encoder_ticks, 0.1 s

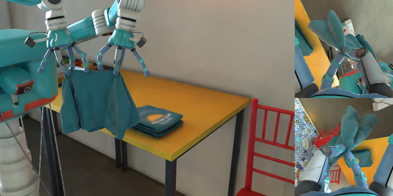R joints 142 35 -108 91 -47 69 139, 425 -13 297, 19 2 -98, -33 94 -4, 2, tips 0 -6 123, 97 0 107, 0 9 122, -56 0 124. L joints 109 26 -68 41 -69 105 -19, 546 66 295, -14 -21 -97, 46 -88 13, 0, tips 0 7 123, 94 0 109, 0 -7 121, -48 0 123. Torso joints 373. Base. Camera 1087 -614 534, -50 79 -36, 85 53 -1
3666,2451,817,3087,1516,2833,3629,2,0,-6,123,97,0,107,0,9,122,-56,0,124,3284,2345,1280,2517,1268,3248,1833,0,0,7,123,94,0,109,0,-7,121,-48,0,123,373,0,0,2048

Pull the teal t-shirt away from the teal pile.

3668,2450,818,3087,1517,2834,3631,0,0,-3,121,97,0,108,0,5,119,-56,0,124,3282,2352,1282,2530,1269,3247,1839,0,0,3,122,96,0,107,0,-3,119,-48,0,123,373,-1,0,2039
